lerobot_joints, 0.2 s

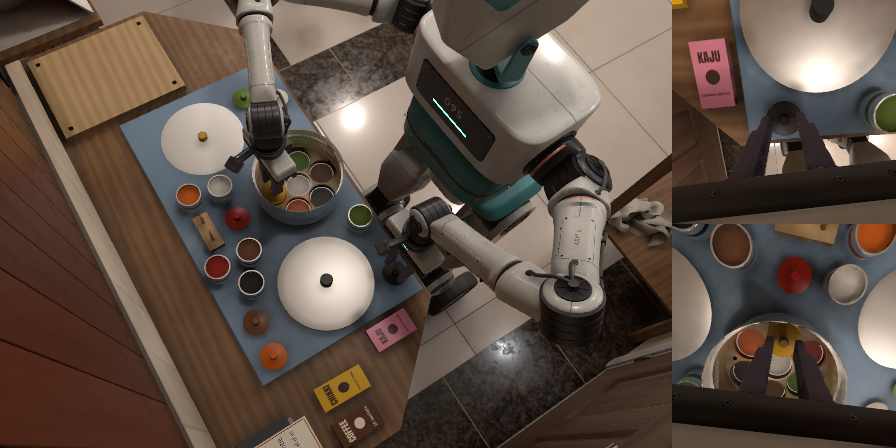R joints 99 40 -101 104 -84 84 -117, 450 -166 94, 0 0 -100, 0 -100 0, 28. L joints 121 32 -129 135 -92 58 -84, 325 139 56, 10 0 -99, 0 -100 0, 36. Torso joints 340. Base. Camera 711 334 1259, -26 -27 -93, -82 57 6
{"right_j1.pos": 99.5, "right_j2.pos": 39.7, "right_j3.pos": -100.5, "right_j4.pos": 104.0, "right_j5.pos": -83.8, "right_j6.pos": 83.9, "right_j7.pos": -116.8, "right_grip.pos": 22, "left_j1.pos": 120.6, "left_j2.pos": 32.3, "left_j3.pos": -128.7, "left_j4.pos": 134.8, "left_j5.pos": -91.6, "left_j6.pos": 58.2, "left_j7.pos": -84.4, "left_grip.pos": 28, "t1.pos": 340.4, "forward.pos": 0.0, "left.pos": 0.0, "turn_left.pos": 0.0}

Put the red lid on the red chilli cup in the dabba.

{"right_j1.pos": 103.8, "right_j2.pos": 38.8, "right_j3.pos": -99.5, "right_j4.pos": 101.6, "right_j5.pos": -80.4, "right_j6.pos": 86.9, "right_j7.pos": -118.4, "right_grip.pos": 28, "left_j1.pos": 120.6, "left_j2.pos": 32.3, "left_j3.pos": -128.7, "left_j4.pos": 134.7, "left_j5.pos": -91.6, "left_j6.pos": 58.2, "left_j7.pos": -84.4, "left_grip.pos": 28, "t1.pos": 340.6, "forward.pos": 0.1, "left.pos": -0.1, "turn_left.pos": 0.0}
